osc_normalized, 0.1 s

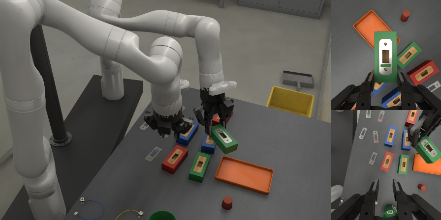R 420 -196 204, 0 31 -95, 100 -1 0, 31. L 544 -52 121, 19 -25 -95, -79 -61 0, 44. Camera 553 -933 905, -15 76 -64, 98 20 1

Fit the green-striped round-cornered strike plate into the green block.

[-0.002, -0.032, 0.006, 0.000, 0.000, 0.000, 0.27, 0.053, -0.056, -0.018, 0.004, 0.004, 0.121, 0.19]
